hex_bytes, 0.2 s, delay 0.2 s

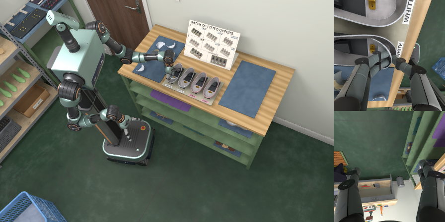R -424 1525 745, 36 93 -7, 43 -10 90, 126, tips 0 -75 146, 12 74 147, -12 74 147. L -200 1643 1237, -8 100 -5, -44 -8 -89, 1, tips 0 11 145, 12 -8 146, -12 -8 147. Base. Camera 1726, -12 86 49, 99 14 0

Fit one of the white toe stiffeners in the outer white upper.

8008008008008008000008008008008008008008008008007FD7F784C800800800FFF80082280C8007E88058007DD809800800800
